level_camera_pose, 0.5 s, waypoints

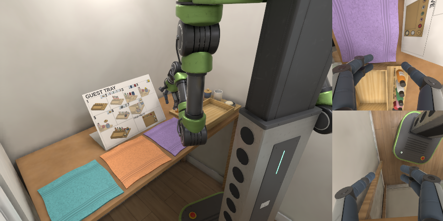R 546 690 965, 0 100 0, -74 0 -67, 55, tips 0 -37 146, 12 36 147, -12 36 147. L 22 539 1016, 0 100 0, -60 0 80, 62, tips 0 40 145, 12 -39 146, -12 -39 147. Base. Camera 677, -1 50 87, 100 2 0
R637672491500600500426500433055t500500500i500500500m500500500 L505635504500600500440500580062t500500500i500500500m500500500 B500500500

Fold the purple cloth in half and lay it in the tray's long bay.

R636672491500600500426500433055 L505635504501600500440501580062t500499500 B490489528
